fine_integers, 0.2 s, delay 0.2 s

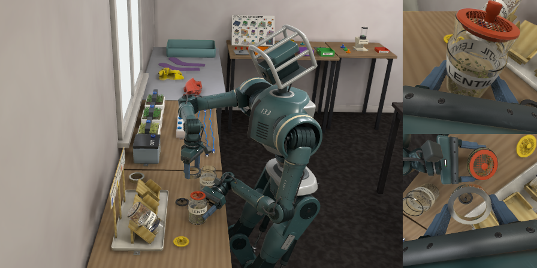R 408 8 204, -1 0 -100, 69 72 0, 72. L 401 75 41, 81 47 -35, 50 -87 0, 76. Base. Camera 848 1614 1193, -26 -86 -44, -96 27 2
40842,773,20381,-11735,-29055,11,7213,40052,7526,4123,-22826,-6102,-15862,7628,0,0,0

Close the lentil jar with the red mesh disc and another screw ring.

37901,6205,17917,707,-31372,-71,6168,40033,7520,4183,-22814,-6099,-15883,6572,-23,10,-1
